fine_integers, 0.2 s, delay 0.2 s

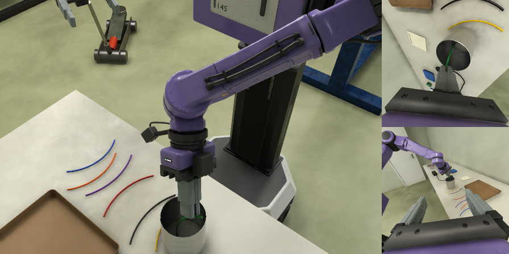R 439 -204 299, 34 91 -26, 94 -35 0, 94. L 622 227 139, 42 37 -83, -91 17 -38, 3. Camera 892 449 742, -53 -43 -74, -63 78 0
43924,-20363,29896,-16873,-11696,-12958,9400,62231,22710,13903,-17206,18880,-132,321

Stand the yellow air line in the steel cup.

43907,-20355,29911,-16871,-11698,-12959,9400,62265,22705,13649,-17207,18881,-142,2221
